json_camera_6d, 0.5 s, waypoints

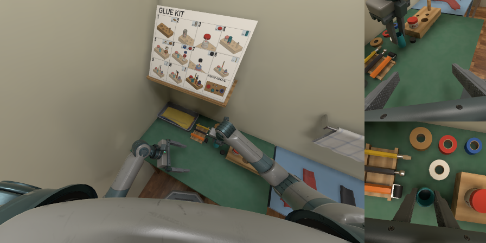R 231 136 813, 12 38 92, 88 39 -28, 39. L 17 203 692, 76 32 57, 10 81 -58, 127. Base. Head 6 54. Camera 800, 0 -58 -81
{"right": {"position": [0.231, 0.136, 0.813], "rotation": [0.464, -0.840, 0.281, 0.877, 0.391, -0.278], "gripper": 0.039}, "left": {"position": [0.017, 0.203, 0.692], "rotation": [0.643, -0.495, -0.584, 0.097, 0.809, -0.580], "gripper": 0.127}, "base": [0.000, 0.000, 0.000], "head": [0.099, 0.947]}

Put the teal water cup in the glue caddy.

{"right": {"position": [0.301, 0.188, 0.729], "rotation": [0.464, -0.840, 0.281, 0.877, 0.391, -0.279], "gripper": 0.037}, "left": {"position": [0.017, 0.203, 0.692], "rotation": [0.644, -0.495, -0.584, 0.097, 0.809, -0.580], "gripper": 0.127}, "base": [0.000, 0.000, 0.000], "head": [0.099, 0.947]}
